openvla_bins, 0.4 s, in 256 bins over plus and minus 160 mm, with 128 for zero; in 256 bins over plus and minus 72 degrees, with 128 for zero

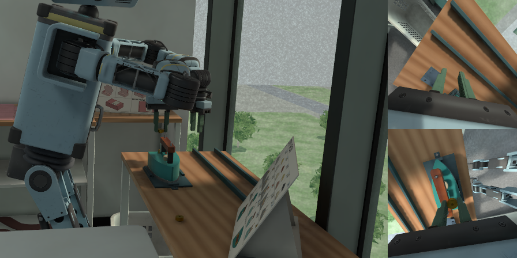R -119 -2 1890, -6 98 21, -97 -1 -25, 23. L 10 -1 2155, -6 97 22, 70 20 -69, 28. Base. Camera 1394, 6 -97 -21

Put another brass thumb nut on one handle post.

136 131 168 128 128 128 33 128 128 128 128 128 128 66 128 128 128
